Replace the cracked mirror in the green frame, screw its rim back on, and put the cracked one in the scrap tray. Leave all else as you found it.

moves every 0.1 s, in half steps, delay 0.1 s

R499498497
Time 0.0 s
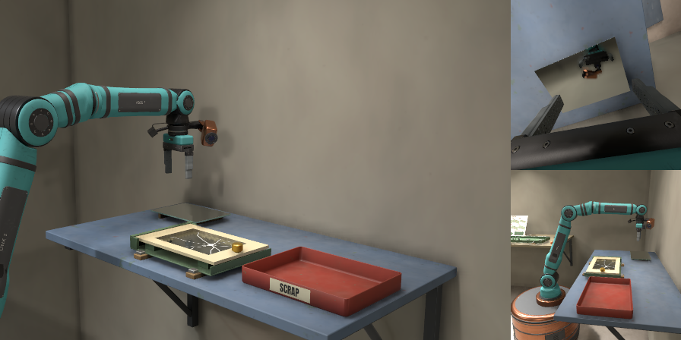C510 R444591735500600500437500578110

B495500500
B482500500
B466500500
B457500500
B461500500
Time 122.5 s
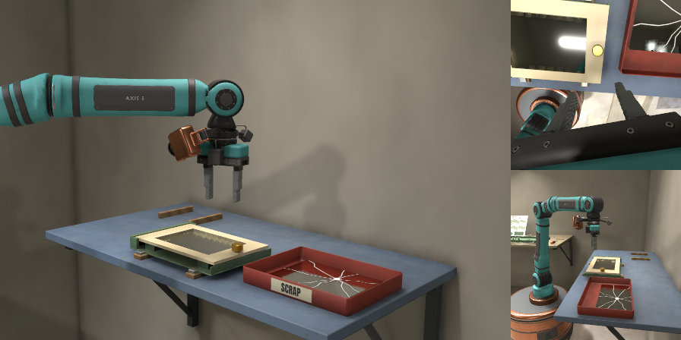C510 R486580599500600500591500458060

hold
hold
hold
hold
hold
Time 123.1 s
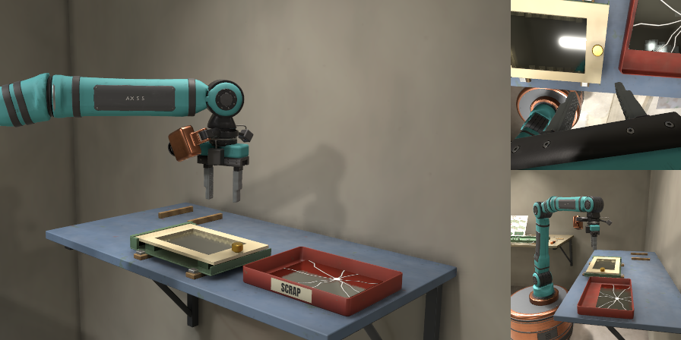C510 R486580599500600500591500458060

done
